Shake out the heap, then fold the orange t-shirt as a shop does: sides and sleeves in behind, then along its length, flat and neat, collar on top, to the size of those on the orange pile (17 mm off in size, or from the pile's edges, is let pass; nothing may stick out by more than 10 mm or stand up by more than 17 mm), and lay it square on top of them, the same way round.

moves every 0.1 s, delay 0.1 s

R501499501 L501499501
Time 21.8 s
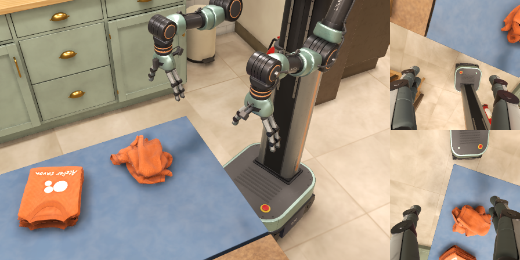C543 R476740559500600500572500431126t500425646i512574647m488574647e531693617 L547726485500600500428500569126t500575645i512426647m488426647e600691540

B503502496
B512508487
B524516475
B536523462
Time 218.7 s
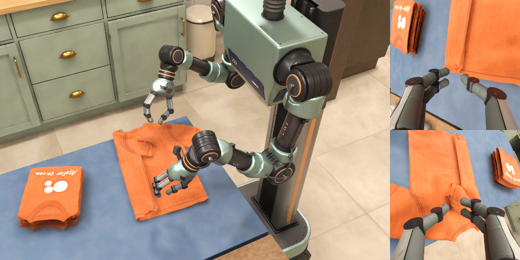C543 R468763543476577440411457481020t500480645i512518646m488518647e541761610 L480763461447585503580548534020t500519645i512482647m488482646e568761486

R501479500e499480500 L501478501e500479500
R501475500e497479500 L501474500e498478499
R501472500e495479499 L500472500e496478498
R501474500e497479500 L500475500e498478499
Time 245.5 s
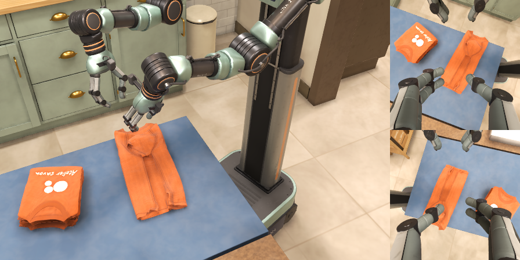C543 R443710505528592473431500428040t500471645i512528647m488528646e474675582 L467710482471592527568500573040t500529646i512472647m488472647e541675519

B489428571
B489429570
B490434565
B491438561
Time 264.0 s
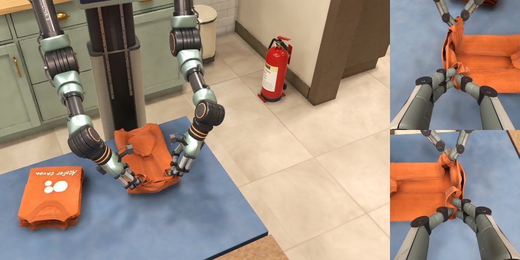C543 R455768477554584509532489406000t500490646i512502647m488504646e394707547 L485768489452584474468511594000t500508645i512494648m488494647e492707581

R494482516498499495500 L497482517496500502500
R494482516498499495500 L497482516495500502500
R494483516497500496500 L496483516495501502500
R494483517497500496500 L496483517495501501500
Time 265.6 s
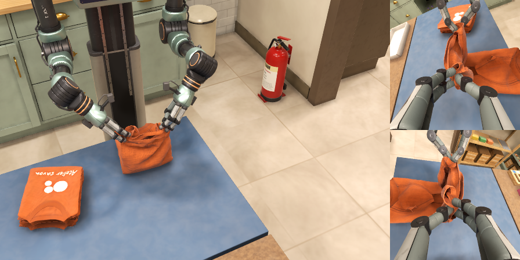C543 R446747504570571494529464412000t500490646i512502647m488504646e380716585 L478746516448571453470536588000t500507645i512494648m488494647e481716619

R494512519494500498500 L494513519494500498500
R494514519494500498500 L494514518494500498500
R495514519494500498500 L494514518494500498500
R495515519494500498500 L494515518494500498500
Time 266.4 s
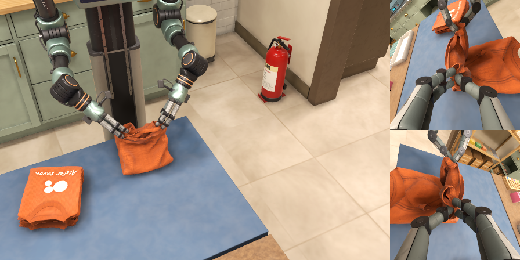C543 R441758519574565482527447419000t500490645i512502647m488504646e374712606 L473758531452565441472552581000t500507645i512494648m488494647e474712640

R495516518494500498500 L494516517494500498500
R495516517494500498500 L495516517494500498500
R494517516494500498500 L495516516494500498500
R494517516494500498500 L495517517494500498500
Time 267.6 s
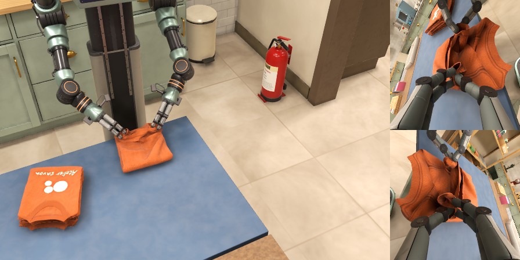C543 R435777537577554467522428434000t500490645i512502647m488504646e369705621 L467777549458554427478572566000t500507645i512494648m488494647e469704656

hold
hold
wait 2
R501499499 L500499499
hold
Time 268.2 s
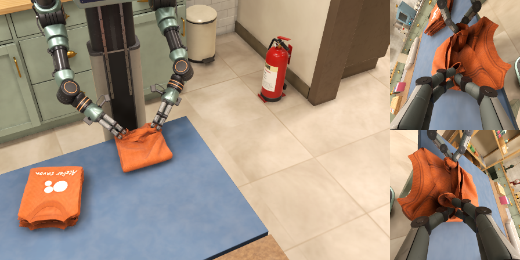C543 R435777537577554466522428434000t500490645i512502647m488504646e369705621 L467777549458554427478572566000t500507645i512494648m488494647e469704655

hold
L500500499
hold
hold
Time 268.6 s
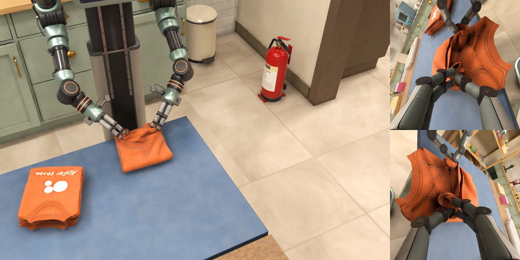C543 R436777537577554466522428434000t500490645i512502647m488504646e369705621 L467777548458554427478572566000t500507645i512494648m488494647e469705655

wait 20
R500500501
L500500499499500500500
R499501503499499499500 L500501497
R499502503 L501502496498500500500
R498502504 L501502496
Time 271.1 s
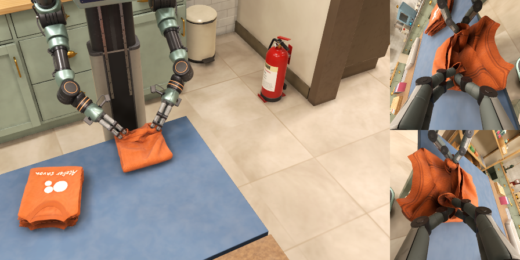C543 R435777538578553467522427435000t500490645i512502647m488504646e368705621 L467777547458553426478573565000t500507645i512494648m488494647e470705654

R499501503499500500500 L501502497499499499500
R499501503 L501501497499499499500
R499501502499500499500 L500500498499500500500
hold
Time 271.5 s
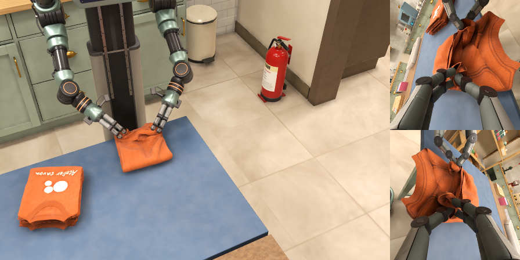C543 R435778539578552466522426436000t500490645i512502647m488504646e368704622 L468778546459552425478574563000t500507645i512494648m488494647e470706653

R500500501 L500500500
hold
hold
R500499500
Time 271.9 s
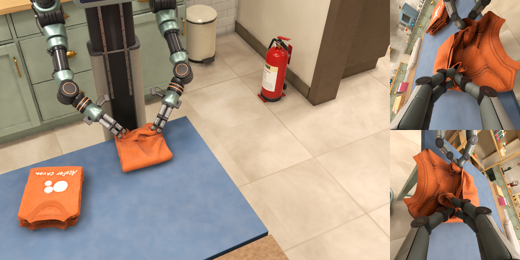C543 R435778539579552466521426436000t500490645i512502647m488504646e368704622 L468778546459552425478574563000t500507645i512494648m488494647e470706653

hold
Rt500514494i500489495m500491496 Lt500488494i500512494m500511495
R500499500499500501500t500506496i500498497m500498497 L500499501t500495497i500504497m500503497
Rt500495499i500511499m500509499 L500499502500500499500t500507499i500493498m500492499
R499499501t500489500i500517500m500515500 L499499503t500513500i500487499m500486499
R499499502t500488501i500518501m500515501 L499498503t500515501i500486500m500486500
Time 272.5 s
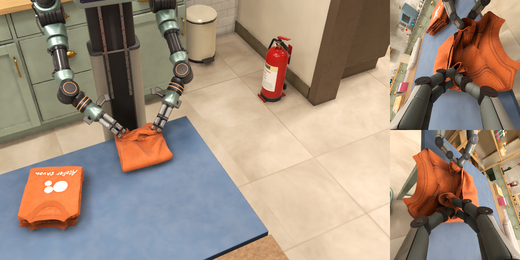C543 R435778539578552465522425437002t500489644i512507646m488509645e368704622 L468778546459552425479574563002t500510644i512491646m488491646e470705654

R499498503i500511501m500510501 L499498503t500509501
R499498504t500497500m500504500 L499498504i500496500m500496500
R498498504501500500500i500501500 L498499504501500501500i500499500m500499500
R498499504503500501500 L498498505502500501500
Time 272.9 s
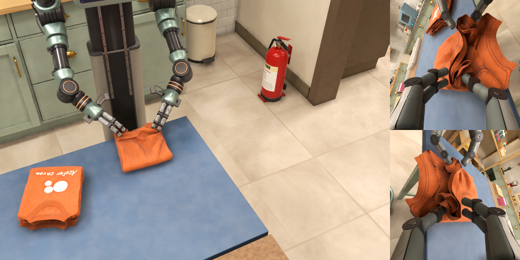C543 R434777541578552466522426437025t500479645i512520647m488521646e368703624 L467777548459552425479574563025t500522645i512480646m488480646e469704655

R498499505504500502500 L498498506503500501500
R498499507504501501500 L497499508504500501500
R497500509504500501500 L496501511505500502500
R496501511504500501500 L495501513504500502500
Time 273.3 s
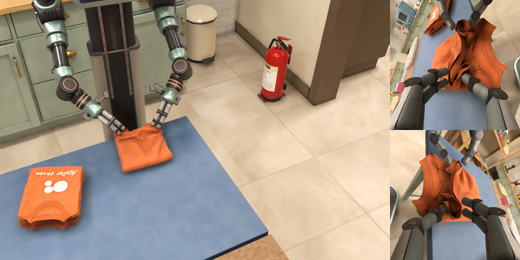C543 R433777543577555468523429433025t500479645i512520647m488521646e368702625 L466777551458555428477571567025t500522645i512480646m488480646e468703657

R496501512504500501500 L495501515503500501500
R496501514503500501500 L494502517502500501500
R495502516 L494502519
R494502517 L493502520
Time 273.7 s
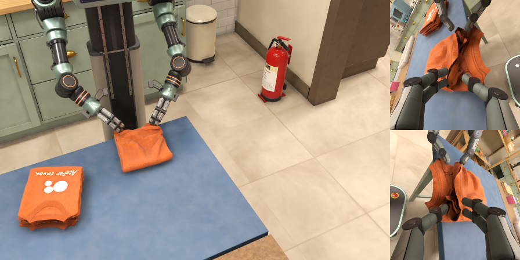C543 R432778548576558471524433430025t500479645i512520647m488521646e367699629 L464778557457557430476568570025t500522645i512480646m488480646e467700661

R494502516499500500500 L494501519499500499500
R495501514498500499500 L494501517
R496501512498500499500 L495501513498500499500
R497500508498500500500 L496500509
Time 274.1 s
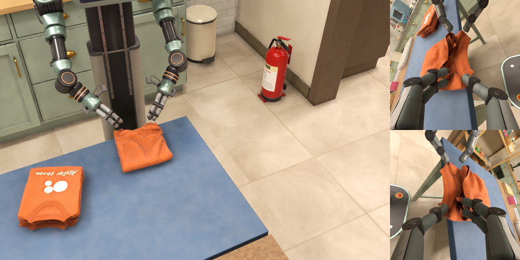C543 R429779555577557470523432431025t500479645i512520647m488521646e365696632 L461779565458557429477568569025t500522645i512480646m488480646e465696665

L499500505499500500500
hold
hold
hold
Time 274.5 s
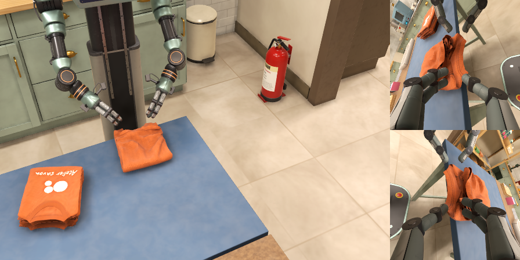C543 R429779556576557469524431432025t500479645i512520647m488521646e365695633 L461779567458556428477570568025t500522645i512480646m488480646e465696666

hold
R500499499500500499500t500498500i500502499m500502500 L500499499t500502500i500498500m500498500
R501498498t500489500i500510499m500510500 L500498498t500511500i500489500m500489500
R501498497t500486500i500513500m500513500 L501497496t500513500i500487500m500487500
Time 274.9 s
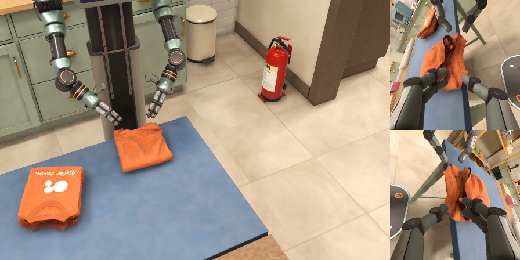C543 R429778556577556469523431432030t500476645i512523646m488523646e365696633 L461779567458556429477570568031t500525646i512477646m488477646e465696666

R501497496501500500500t500489500 L502496495501500500500i500489500
R501497495 L503496495
R501497495 L503497495501500501500
R502497495501500500500 L502498494
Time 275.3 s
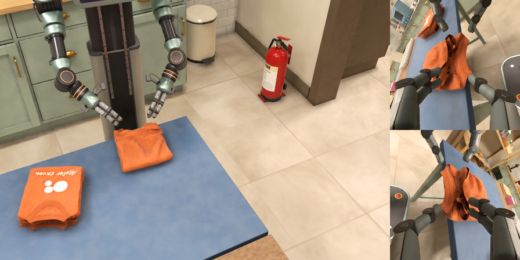C543 R429777554577556469523431431051t500465645i512533647m488533646e365696632 L462777565458556429476569569051t500535645i512466646m488467646e465696666

R502498495i500501500 L502498494501501500500
R502498494501500500500 L502498494
R502499494 L502498494501500500500
R502499494 L502499494
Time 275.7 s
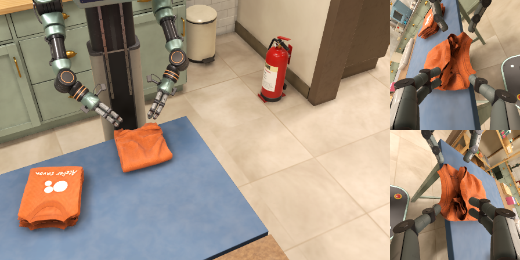C543 R430777552577557470523432430052t500465645i512534647m488534646e365697631 L462777563457557430477568570051t500535645i512466646m488466646e465697664

R502499495501500500500 L502499494
R501499496 L502500496
R501499497 L501500497501500501500
hold
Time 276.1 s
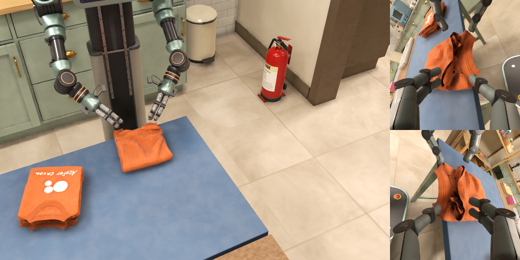C543 R431776551577557471523433430052t500465645i512534647m488534646e366698630 L463777561457558430476567570051t500535645i512466646m488466646e466698663

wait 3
R500500500
R500501500
hold
hold
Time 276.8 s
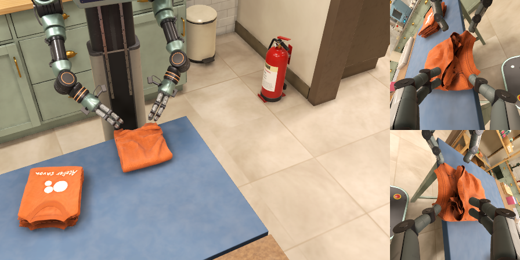C543 R431777551577557471523433430052t500465645i512534647m488534646e366698630 L463776561457558431476567570051t500535645i512466646m488466646e466699663

hold
R500499497500500501500 L501499498
R500500495501500501500 L502499496501500500500
R500500492502500501500 L503500493
R501500490502500501500 L503500491502500500500
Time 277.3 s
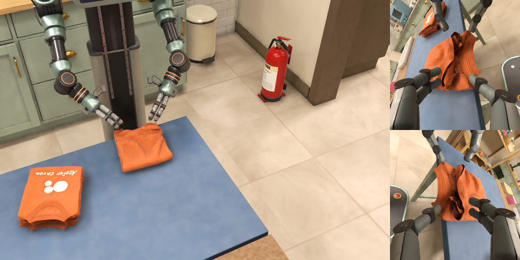C543 R431777549576558471524433429052t500465645i512534647m488534646e366699628 L463776560457558431476566571051t500535645i512466646m488466646e466699662

R501499488502500501500 L504500491502500501500
R501500489502500501500 L504499491502500501500
R502500489502500501500 L504500491502500501500
R502500490502500501500 L503500491503500500500
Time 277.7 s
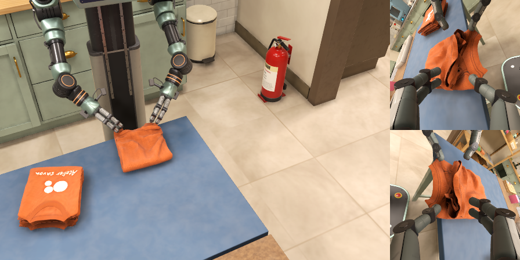C543 R431777545576560473525436427052t500465645i512534647m488534646e366702625 L465776556456559432475564573051t500535645i512466646m488466646e468702659

R502500489502500501500 L503500491503500500500
R502500489502500501500 L503500491502500501500
R502500489502500501500 L503500492502500501500
R503500489502500501500 L504500491
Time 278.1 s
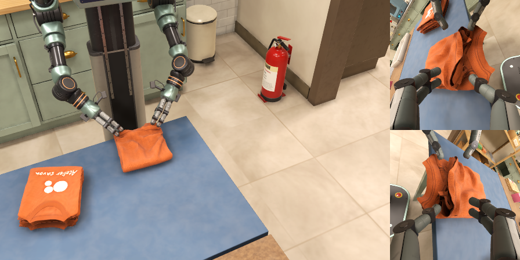C543 R432777540575561475525438426052t500465645i512534647m488534646e366704621 L466777552456561435475561575051t500535645i512466646m488466646e469704656

R503501490 L503501491502500501500
R503500490501500500500 L503502492502500501500
R503500490501500500500 L503501492502500500500
R504500490501500500500 L503501492502500500500
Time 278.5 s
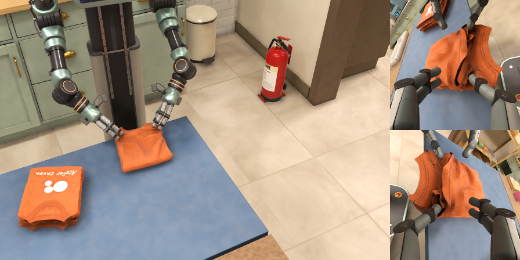C543 R433777536574562476526440424052t500465645i512534647m488534646e367706617 L467777549455563436474559576051t500535645i512466646m488466646e470706653

R503501492501500501500 L502502493
R502501494 L501502496501500501500
R501500497501500500500 L501500498
hold
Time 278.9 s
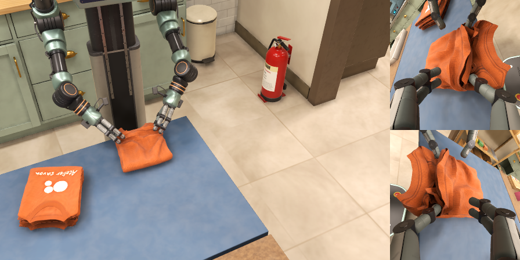C543 R434778533574563477526441424052t500465645i512534647m488534646e368708615 L468778546455564437474558577051t500535645i512466646m488466646e471707651

hold
hold
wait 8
R501501499502500501500t500505500i500495500m500495500 L500501500502500500500t500495500i500505500m500505500
R501502498504500502500 L501502499504500501500
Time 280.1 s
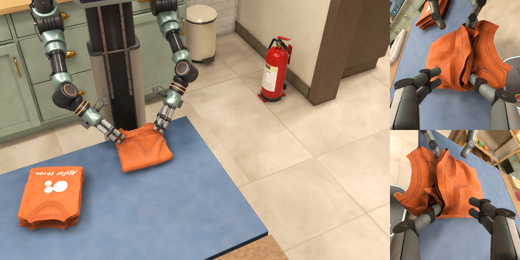C543 R434778533574563477526442423052t500465645i512534647m488534646e368708615 L468778546455564438474557578051t500535645i512466646m488466646e471707650

R501503497504500501500t500505500i500495500 L502502498t500495500
R500503498t500505500i500495500m500495500 L501502498t500495500i500505500m500504500
R500503498t500505500i500495500m500495500 L500502499t500495500i500505500m500504500
R500502499t500505500i500495500 L500501499t500495500i500505500m500504500
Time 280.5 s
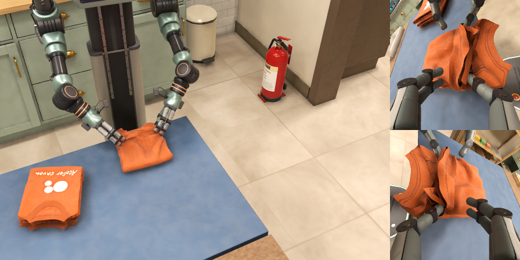C543 R434779532573565480527445421039t500471645i512528647m488528646e368709613 L469779546454565440473555579039t500528646i512472646m488472646e472708649

R500501500t500505500i500495500m500496500 L500501501t500495500i500505500m500504500
R500501502t500505500i500495500m500496500 L500501502t500495500i500505500m500504500
R500501503t500505500i500495500m500496500 L499502503t500495500i500505500m500504500
R499501503t500505500i500495500m500496500 L499502503t500495500i500505500m500504500
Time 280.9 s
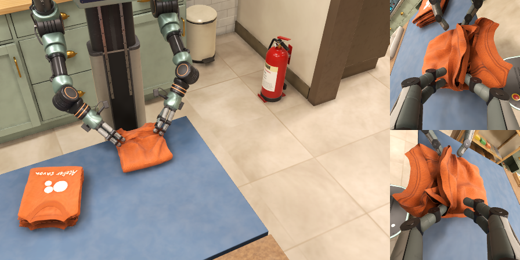C543 R434780532573565480527445421028t500477645i512522647m488523646e369709613 L469780546454565440473555579028t500522646i512478646m488477646e472708649

R499501503t500505500i500495500m500496500 L499501503t500495500i500505500m500504500
R499502503t500505500i500495500m500496500 L499501503t500495500i500505500m500504500
R499502503t500505500i500495500m500496500 L499501503t500495500i500505500m500504500
R499502503t500505500i500495500m500496500 L499502503t500495500i500505500m500504500
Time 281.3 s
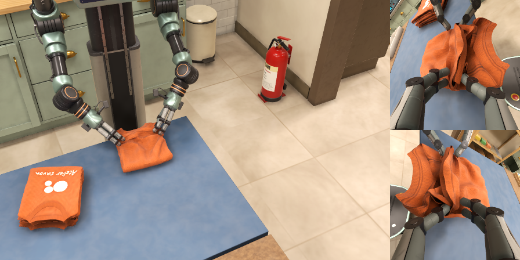C543 R434781534573565480527445421016t500484645i512515647m488518646e368709613 L468781547454565440473555579016t500516646i512484646m488482646e472708650

R499501503t500505500i500495500m500496500 L499502503t500495500i500505500m500504500
R499501503t500505500i500495500m500496500 Lt500495500i500505500m500504500
R499501503t500505500i500495500m500496500 L499501503t500495500i500505500m500504500
R499502503t500505500i500495500m500496500 L499501503t500495500i500505500m500504500
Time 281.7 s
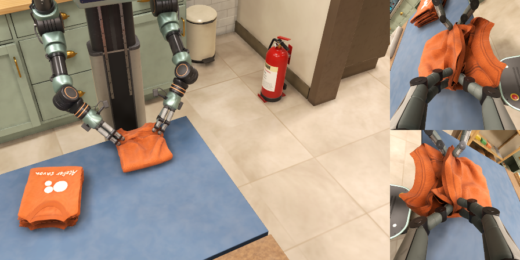C543 R434782535573565480527445421006t500489645i512511647m488514646e368708614 L468781548454565440473555579006t500511646i512489647m488485646e471707650

Rt500505500i500495500m500496500 Lt500494500i500505500m500505500
Rt500505500i500494500m500495500 L500500501t500494499i500506499m500505500
Rt500505500i500494499m500495500 Lt500493499i500507499m500505500
Rt500506499i500492499m500495500 Lt500497499i500505499m500506500
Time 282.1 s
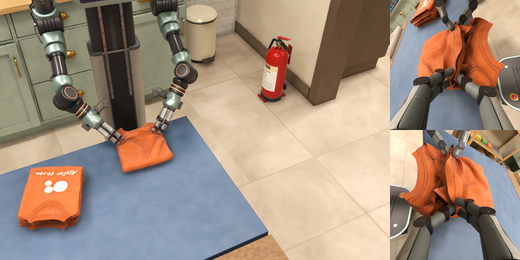C543 R433782535573565480527445421000t500493646i512507648m488509647e368708614 L468782549454565440473555579002t500509647i512491648m488488647e471707651

Rt500502499i500496498m500495500 Li500503498m500507499
Ri500496498m500495500 Lt500497498i500503498m500508499
Rm500494500 Lm500509498
Rt500508497i500492497m500496498 Lm500509498
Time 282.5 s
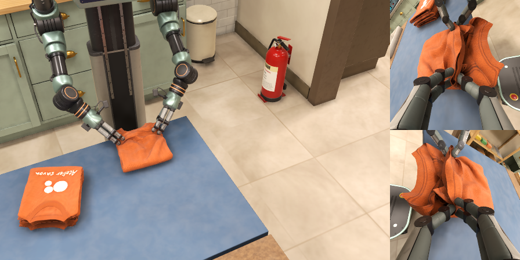C543 R433782535573565480527445421000t500493646i512507648m488504647e368708614 L468782549454565440473555579001t500510647i512491648m488492648e471707651

Rt500519490i500484492m500488493 Lt500489495i500507497m500508496
Rt500529482i500476487m500481488 Lt500478489i500515493m500516492
Rt500531480i500473485m500478487 Lt500469481i500523488m500523487
Lt500467480i500525487m500526486
Rm500480488 Lt500468480i500524487
hold
